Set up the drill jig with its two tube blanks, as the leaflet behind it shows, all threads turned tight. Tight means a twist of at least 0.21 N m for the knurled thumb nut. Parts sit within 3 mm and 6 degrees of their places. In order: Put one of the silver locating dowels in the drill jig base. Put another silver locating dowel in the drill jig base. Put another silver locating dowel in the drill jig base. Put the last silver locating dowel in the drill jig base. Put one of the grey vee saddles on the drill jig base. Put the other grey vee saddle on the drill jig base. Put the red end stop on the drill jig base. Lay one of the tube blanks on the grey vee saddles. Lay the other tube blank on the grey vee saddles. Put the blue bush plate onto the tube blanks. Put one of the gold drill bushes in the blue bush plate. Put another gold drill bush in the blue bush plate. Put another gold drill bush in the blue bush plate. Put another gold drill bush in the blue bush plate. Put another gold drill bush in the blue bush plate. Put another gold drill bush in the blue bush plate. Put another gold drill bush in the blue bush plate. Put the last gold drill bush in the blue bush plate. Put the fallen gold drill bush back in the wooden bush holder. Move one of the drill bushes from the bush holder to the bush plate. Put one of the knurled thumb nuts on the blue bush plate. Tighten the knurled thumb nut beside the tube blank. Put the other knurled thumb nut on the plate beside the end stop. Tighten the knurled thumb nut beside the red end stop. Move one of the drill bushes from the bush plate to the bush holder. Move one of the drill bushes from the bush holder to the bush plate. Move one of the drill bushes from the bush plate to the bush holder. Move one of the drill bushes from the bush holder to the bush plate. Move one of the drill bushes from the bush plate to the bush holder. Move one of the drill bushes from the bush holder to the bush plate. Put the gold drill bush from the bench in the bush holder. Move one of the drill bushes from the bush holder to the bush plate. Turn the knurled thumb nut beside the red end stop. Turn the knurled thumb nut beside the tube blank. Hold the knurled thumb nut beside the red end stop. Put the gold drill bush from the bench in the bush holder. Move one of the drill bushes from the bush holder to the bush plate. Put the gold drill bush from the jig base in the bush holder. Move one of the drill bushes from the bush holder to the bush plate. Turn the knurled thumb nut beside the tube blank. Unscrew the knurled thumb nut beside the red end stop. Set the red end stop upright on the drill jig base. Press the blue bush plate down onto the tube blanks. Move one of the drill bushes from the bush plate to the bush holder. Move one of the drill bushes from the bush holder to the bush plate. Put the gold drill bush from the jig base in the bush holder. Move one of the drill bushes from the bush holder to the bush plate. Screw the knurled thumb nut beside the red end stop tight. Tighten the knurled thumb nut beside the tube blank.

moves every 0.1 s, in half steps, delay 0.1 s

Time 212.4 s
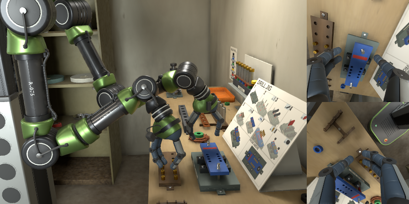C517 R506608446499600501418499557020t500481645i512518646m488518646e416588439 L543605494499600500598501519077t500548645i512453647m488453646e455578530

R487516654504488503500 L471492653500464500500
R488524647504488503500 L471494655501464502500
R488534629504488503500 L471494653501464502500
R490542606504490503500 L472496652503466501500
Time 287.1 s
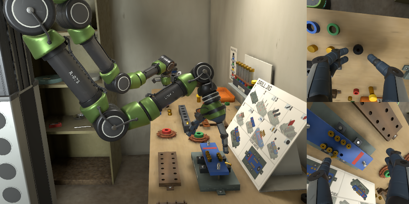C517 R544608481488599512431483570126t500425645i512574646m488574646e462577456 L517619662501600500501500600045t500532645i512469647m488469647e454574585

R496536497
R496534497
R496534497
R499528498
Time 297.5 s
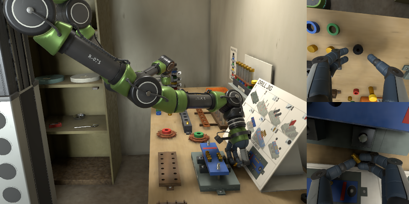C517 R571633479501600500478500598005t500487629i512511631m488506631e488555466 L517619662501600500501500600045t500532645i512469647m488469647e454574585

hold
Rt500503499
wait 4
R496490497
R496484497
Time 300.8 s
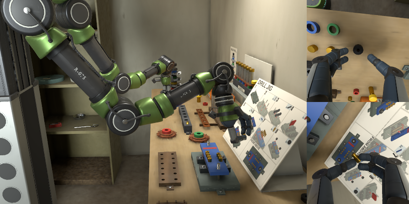C517 R576602472559580514554449567003t500488629i512510631m488506629e472572454 L516619662501600500501500600045t500532645i512469647m488469647e454574585

R488492508565574496500
R477496508565574502500
R468498508564572510500
R461498507563572517500
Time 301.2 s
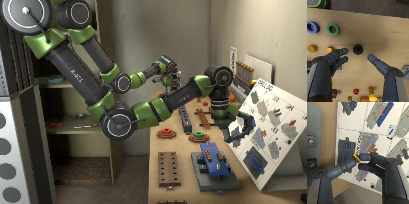C517 R575601474568572515569431522003t500488629i512510631m488506629e469575451 L517619662501600500501500600045t500532645i512469647m488469647e454574585

R452500507562570524500
R444500504560570529500
R434502500558570534500
R425504496555570541500
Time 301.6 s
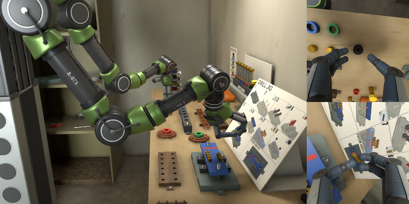C517 R569601475566574513574439472003t500488629i512510631m488506629e464577448 L517619662501600500501500600045t500532645i512469647m488469647e454574585

R411506489553568546500
R400508481548568550500
R386512470541570554500
R376518457535570554500
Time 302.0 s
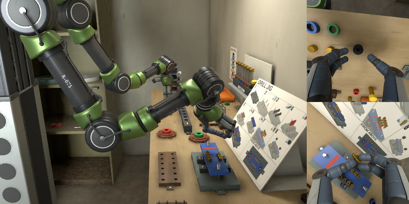C517 R556602474553584513566469432003t500488629i512510631m488506629e458581445 L517619662501600500501500600045t500532645i512469647m488469647e454574585

R367524448525568552500
R364530440517566550500
R363534439507562548500
R363538439502558546500
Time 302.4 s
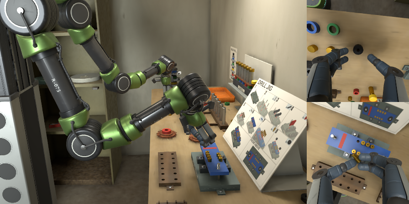C517 R536605468533594512541497409003t500488629i512510631m488506629e445585441 L517619662501600500501500600045t500532645i512469647m488469647e454574585

R363542439495556546500
R365546444492556544500
R380550452493564537500
R401552463495574527500
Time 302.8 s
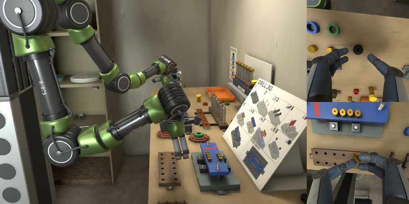C517 R515612458512599504511503401003t500488629i512510631m488506629e430588440 L516619662501600500501500600045t500532645i512469647m488469647e454574585

R430552473497582517500
R454552482500586509500
R473548489499578503500
R484542494500568500500
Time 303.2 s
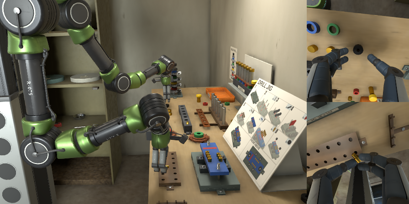C517 R502620454500600500471500404003t500488629i512510631m488506629e414588440 L516619662501600500501500600045t500532645i512469647m488469647e454574585

R491536495499552498500
R496530497499538498500
R496522497
R497512499500512500500
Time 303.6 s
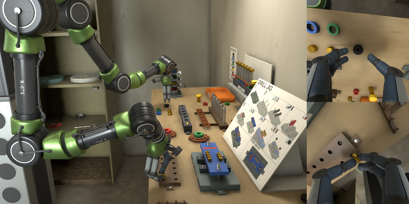C517 R500626453500600500442500419003t500488629i512510631m488506629e405587440 L517619662501600500501500600045t500532645i512469647m488469647e454574585

hold
hold
hold
hold
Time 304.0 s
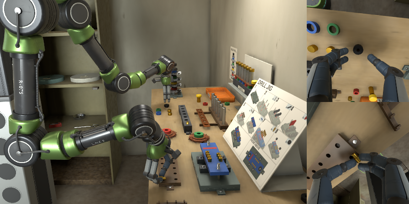C517 R500628453500600500437500422003t500488629i512510631m488506629e404587440 L517619662501600500501500600045t500532645i512469647m488469647e454574585

R499502498
R499506498
R499510498
R499512498501500497500
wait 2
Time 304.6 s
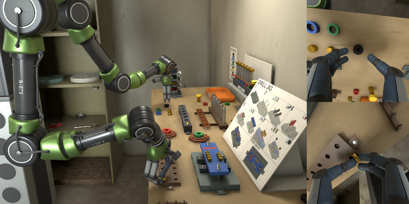C517 R500629453500600500438500422003t500488629i512510631m488506629e404587440 L517619662501600500501500600045t500532645i512469647m488469647e454574585

hold
hold
Rt500501499i500498499
Rt500499500i500499500
Rt500498500i500502500m500502500
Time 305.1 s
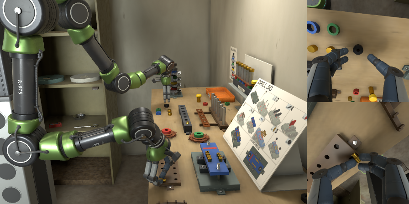C517 R500630453501600500438500422003t500488629i512511631m488506629e403586440 L516619662501600500501500600045t500532645i512469647m488469647e454574585

Rt500497500i500503500m500503500
Rt500496500i500504500m500505500
Rt500493500i500507500m500509501
Rt500495500m500509501
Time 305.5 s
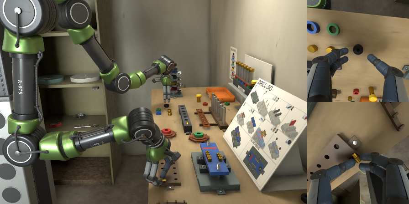C517 R500630453501600500438500422009t500485629i512513631m488509629e403586440 L517619662501600500501500600045t500532645i512469647m488469647e454574585

Ri500504499
hold
hold
hold
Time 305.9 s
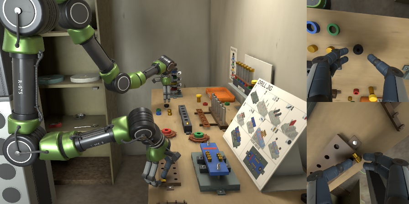C517 R500630453501600500438500422021t500480629i512519630m488518630e403586440 L517619662501600500501500600045t500532645i512469647m488469647e454574585

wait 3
R497494499
R497488499
R497480499
R498476496
R499472498
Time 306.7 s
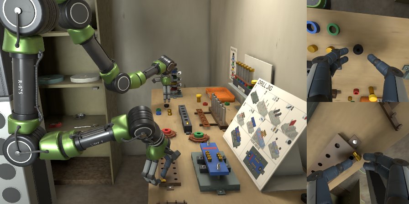C517 R500628453501600500438500422021t500480629i512519630m488518630e403586440 L517619662501600500501500600045t500532645i512469647m488469647e454574585

R498472496
R497476499
hold
hold
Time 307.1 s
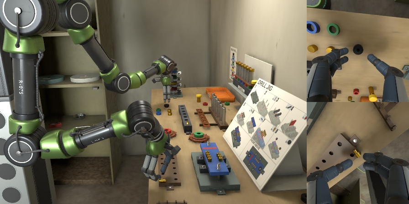C517 R500624453501600500438501422021t500480629i512519630m488518630e404587440 L517619662501600500501500600045t500532645i512469647m488469647e454574585

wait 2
Rt500500501m500501501
Rt500493507i500506507m500507507
Rt500476516i500523516m500524516
Rt500458516i500542516m500542516
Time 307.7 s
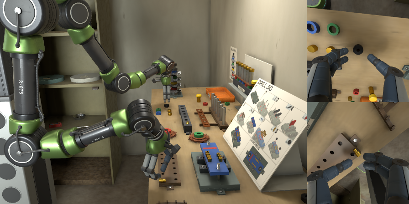C517 R500624453501600500438500422025t500478632i512520632m488520632e404587440 L517619662501600500501500600045t500532645i512469647m488469647e454574585

Rt500457509i500546508m500546508
Rt500472501
Rt500485498i500515498m500515498
Rm500505499
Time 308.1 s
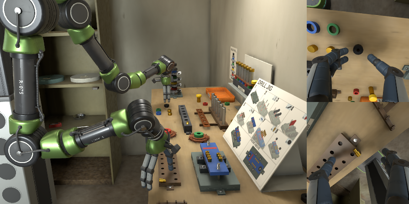C517 R500624453501600500438500422120t500432647i512569648m488569648e404587440 L517619662501600500501500600045t500532645i512469647m488469647e454574585

hold
R499498498501496502500t500503500i500497500m500496500
R499488498500484509500t500511500i500489500m500488500
R501476497501466515500t500511499
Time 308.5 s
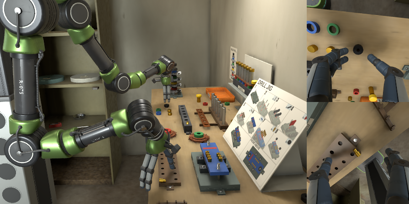C517 R500623453500600500438500421126t500428646i512571647m488570647e404587440 L516619662501600500501500600045t500532645i512469647m488469647e454574585

R506460499498446523500t500510499i500490499m500490499
R517448503497432526500t500510499i500491499m500490499
R546442518496430515500t500512500i500490500m500489500
R574440536496436502500t500512500i500489500m500488500
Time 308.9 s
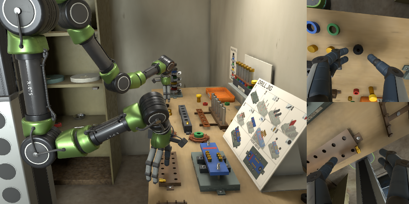C517 R501618454489599498462494408096t500443645i512557647m488556646e416588440 L516619662501600500501500600045t500532645i512469647m488469647e454574585

R598442558499444487500t500512500i500488500m500488500
R608444575496448478500t500512500i500489500m500488500
R608448588490444469500t500512500i500489500m500488500
R602452595482440462500t500512500i500488500m500488500
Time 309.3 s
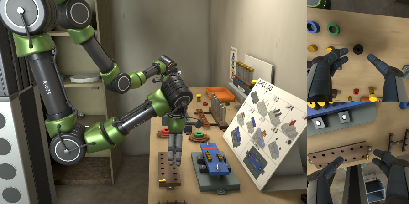C517 R516609462496600493492493401067t500458646i512543647m488541647e435587441 L517619662501600500501500600045t500532645i512469647m488469647e454574585

R591456585470436455500t500512500i500488500m500488500
R581460568461436450500t500512500i500488500m500488500
R570460540453438447500t500512500i500488500m500488500
R563458517447440448500t500511500i500487500m500488500
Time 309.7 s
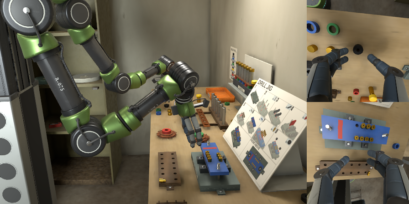C517 R531603474523595480521475405038t500472646i512529647m488527647e447584447 L517619662501600500501500600045t500532645i512469647m488469647e454574585

R557452495440442449500t500505500i500494500m500495500
R551448482436446453500t500504500i500494500m500496500
R542448471433450461500t500503499i500497499m500498499
R530454466432452468500t500506498i500495498m500495498
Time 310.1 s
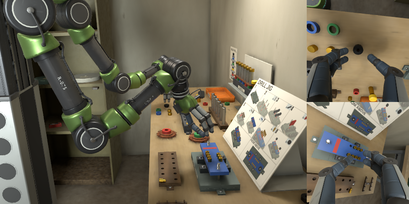C517 R541596474555576465536441428021t500481646i512520647m488519647e447584451 L516619662501600500501500600045t500532645i512469647m488469647e454574585

R516466464427452477500t500501500i500498500m500499500
R499478465422452484500t500499501
R483490473419452492500
R466498480417450497500
